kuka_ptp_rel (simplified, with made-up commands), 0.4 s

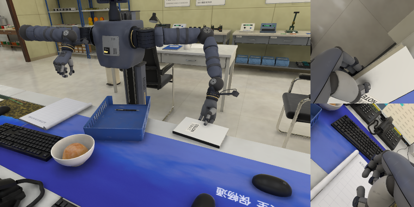R joints 100 42 -93 142 -119 85 -91, 395 -86 193, 0 0 -100, 98 21 0, 9, tips 17 30 106, 18 64 107, 6 43 74, -10 40 66, -21 39 59. L joints 85 120 -127 95 141 -24 104, 285 636 5, 96 -11 -26, 25 -3 97, 6, tips 15 -35 123, 20 -57 124, 4 -56 125, -12 -58 121, -27 -60 109. Torso joints 621. Camera 1090 787 510, -80 -41 -44, -44 90 -3

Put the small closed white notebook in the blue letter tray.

R: PTP_REL {A1 -0.02, A2 0.08, A3 -0.01, A4 0.00, A5 -0.02, A6 -0.06, A7 -0.06}
R: GRIP(8.7)
L: PTP_REL {A1 -10.95, A2 2.80, A3 13.88, A4 5.30, A5 -2.43, A6 -2.50, A7 7.20}
L: GRIP(0.6)
